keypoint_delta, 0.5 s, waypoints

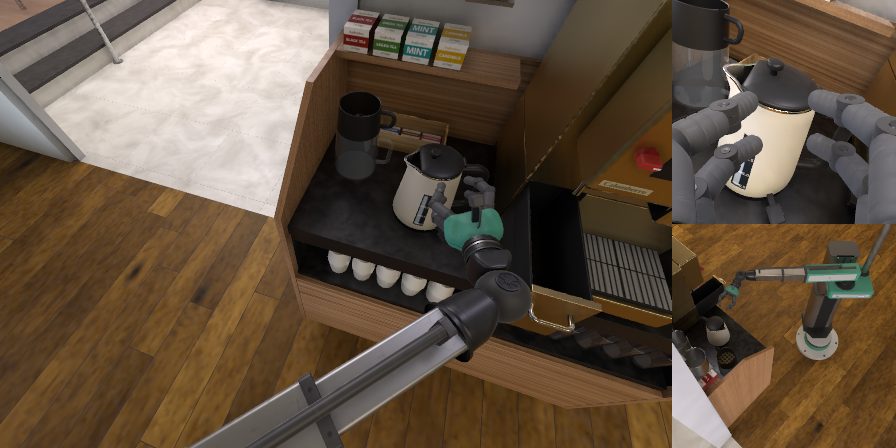R 246 467 397, 3 22 98, 95 -29 4, 34, tips 18 -25 146, 18 25 147, -18 25 146, -18 -25 146. Camera 703, 1 83 56, 100 -1 0

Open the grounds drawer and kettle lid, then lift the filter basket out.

R486491593496467506501500500t500500500i500500500m500500500r500500500
